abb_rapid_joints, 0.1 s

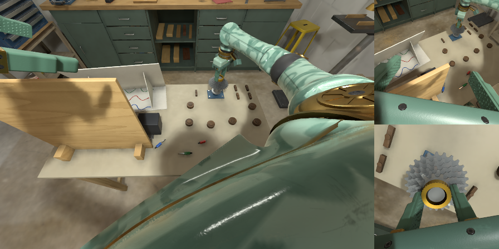R joints 53 55 -44 59 99 -106 21, 490 -534 135, 1 0 -100, -13 99 0, 43. L joints 94 40 -58 124 -114 80 -10, 401 21 506, 35 -71 -61, -93 -33 -15, 110. Torso joints 438. Base. Camera 93 -39 621, 43 -30 -85, -57 -82 0
T_ROB_R: MoveAbsJ [52.7,54.5,-43.7,58.6,98.8,-105.9,21.2], vmax, fine, tool0;
T_ROB_R: g_MoveTo 43.3;
T_ROB_L: MoveAbsJ [94.0,40.0,-58.3,123.8,-113.8,79.8,-9.8], vmax, fine, tool0;
T_ROB_L: g_MoveTo 110.0;
Set_torso [438.2];
Set_base [0.0,0.0,0.0];

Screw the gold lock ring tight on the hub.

T_ROB_R: MoveAbsJ [52.9,55.0,-44.8,58.6,99.7,-105.7,49.5], vmax, fine, tool0;
T_ROB_R: g_MoveTo 30.0;
T_ROB_L: MoveAbsJ [94.0,40.0,-58.3,123.9,-113.8,79.8,-9.7], vmax, fine, tool0;
Set_base [-0.1,-0.1,0.0];
